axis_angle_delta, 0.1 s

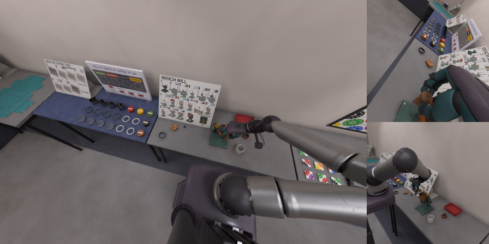R 365 -3 1055, 2 6 -100, 7 100 6, 18, tips 16 31 124, 25 64 126, 7 64 125, -10 43 56, -22 42 51. Base. Camera 8 170 1716, 50 14 -85, 26 -97 0

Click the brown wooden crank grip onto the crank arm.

position: 0.1 0.1 0.3; rotation: -0.03 1.00 0.01 1.5; gripper: 0.3; thumb: 0.3 3.1 -1.3; index: -0.3 -1.6 -0.5; middle: -0.1 -1.5 -0.6; ring: 0.0 0.0 0.0; little: 0.1 -0.1 0.1
base: 0.0 0.0 0.0
